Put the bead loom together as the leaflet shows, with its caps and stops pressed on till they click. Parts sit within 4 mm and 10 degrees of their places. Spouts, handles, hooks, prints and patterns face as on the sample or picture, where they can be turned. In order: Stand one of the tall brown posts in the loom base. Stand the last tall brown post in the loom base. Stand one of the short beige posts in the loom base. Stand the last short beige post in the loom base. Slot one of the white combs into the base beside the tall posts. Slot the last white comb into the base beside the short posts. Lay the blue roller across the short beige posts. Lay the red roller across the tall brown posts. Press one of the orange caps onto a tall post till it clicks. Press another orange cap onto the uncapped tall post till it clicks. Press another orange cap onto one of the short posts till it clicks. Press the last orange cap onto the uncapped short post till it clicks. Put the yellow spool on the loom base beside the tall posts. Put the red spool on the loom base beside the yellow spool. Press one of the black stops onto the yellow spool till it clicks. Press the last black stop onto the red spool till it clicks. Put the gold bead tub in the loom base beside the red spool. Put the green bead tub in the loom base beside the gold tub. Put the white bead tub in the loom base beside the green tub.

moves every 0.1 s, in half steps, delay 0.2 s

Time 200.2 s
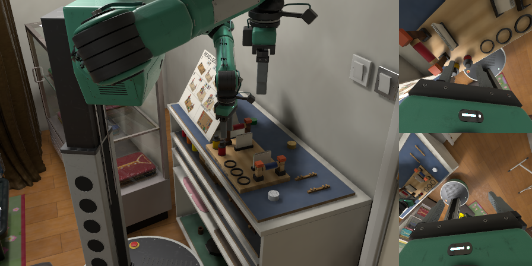C529 R532592467499600499486499401110e464549405 L522697598501600499458500409053e517618688

L602496530500502500500e510476501
L601496532e510482497
L602496530500498500500e513486493
L602500526500496500500e520492484
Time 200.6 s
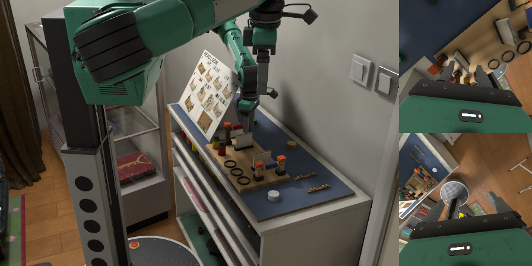C529 R532592467499600499486499401110e464549405 L544696604500600500456500410053e519612689

L602508524e522500478
L600522524500498498500e525506472
L594536525500498498500
L584548524500498498500
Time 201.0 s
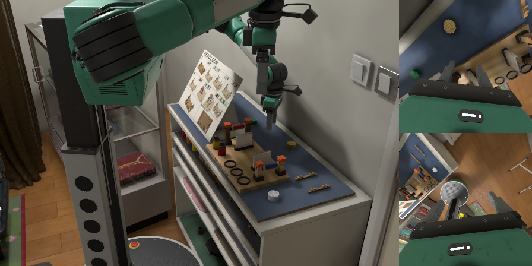C529 R532592467499600499486499401110e464549405 L567697609499600500458499409053e523610686

L570556525
L548552519
L525544511
L508534503
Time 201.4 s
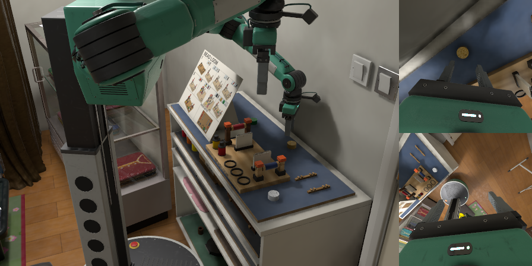C529 R532592467499600499486499401110e464549405 L585708615499600499459499409053e528614679

L500526502
L498514500
L498504502
hold
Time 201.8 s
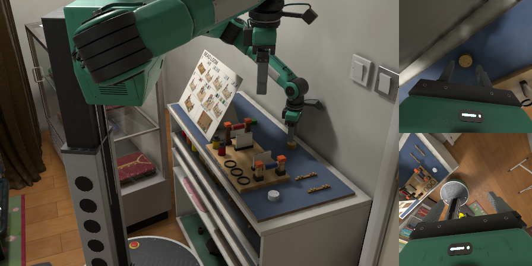C529 R532592467499600499486499401110e464549405 L588716615500600499459499409053e529618675

hold
hold
L498514498
L500530498
L500534500
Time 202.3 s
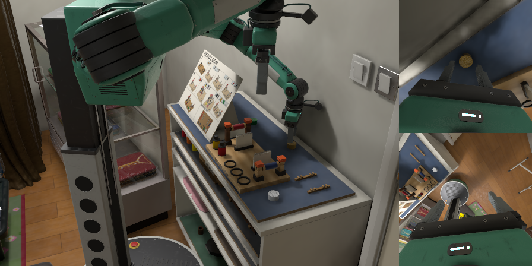C529 R532592467499600499486499401110e464549405 L588716615500600500459500409053e529619675

L500530500e506512482
L498516500
L498504500
hold
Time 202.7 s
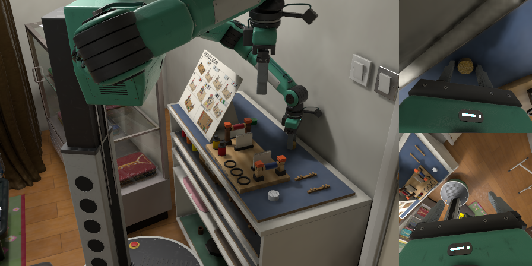C529 R532592467499600499486499401110e464549405 L588724615500600500459500409053e529622672

L498498500500498500479
hold
hold
hold
hold
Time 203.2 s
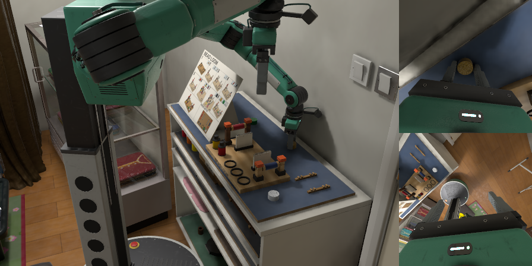C529 R532592467499600499486499401110e464549405 L588724615500600500460500409036e529622672

hold
L498484500
L492470497500502498500
L477460490500508498500
L458458480500512500500
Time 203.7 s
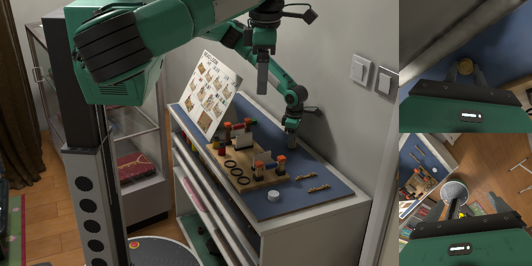C529 R532592467499600499486499401110e464549405 L588722615500600500459500409036e529622672

L437458468500518500500
L422460460500524500500
L414466457500528502500e497484512
L412476455500530502500
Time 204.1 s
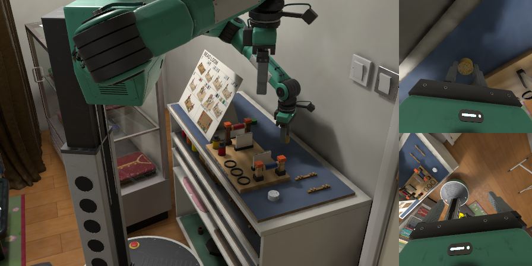C529 R532592467499600499486499401110e464549405 L577713609501600500449500414036e527618677

L410482453500532500500
L410486453500532500500
L413488449500530500500
L413490447500530502500e514510477
